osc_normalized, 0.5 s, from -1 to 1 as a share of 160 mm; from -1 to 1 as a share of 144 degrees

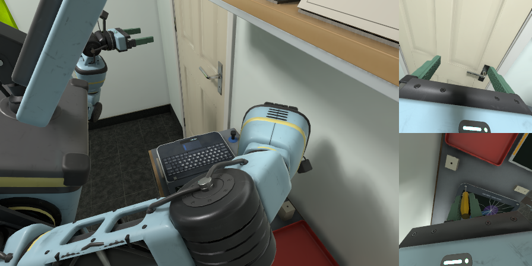R 578 -152 140, 1 1 -100, -84 -54 -1, 19. L 409 506 355, 97 24 -7, 24 -97 -3, 110. Base. Camera 290 -484 663, 24 72 -65, 94 -35 -3

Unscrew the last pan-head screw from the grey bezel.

[-0.006, -0.001, -0.009, 0.001, 0.003, -0.134, 0.99, 0.000, 0.000, 0.000, 0.000, 0.000, 0.000, -1.00, 0.000, 0.000, 0.000]
